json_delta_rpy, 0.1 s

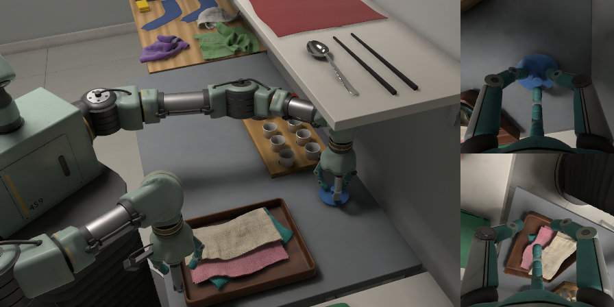R 461 60 114, 0 0 -100, -76 64 0, 50, tips 0 -33 147, 29 16 146, -29 17 146. L 557 548 31, 0 -1 -100, 42 91 0, 34, tips 0 25 147, 22 -13 147, -22 -13 147. Base. Camera 929 -249 899, -52 55 -65, 76 65 -6

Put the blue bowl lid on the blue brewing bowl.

{"right": {"grip": 0.36}, "left": {"grip": 0.17, "index": {"index_x": -1.0, "index_y": 1.0, "index_z": 0.0}, "middle": {"middle_x": 1.0, "middle_y": 1.0, "middle_z": 0.0}}}
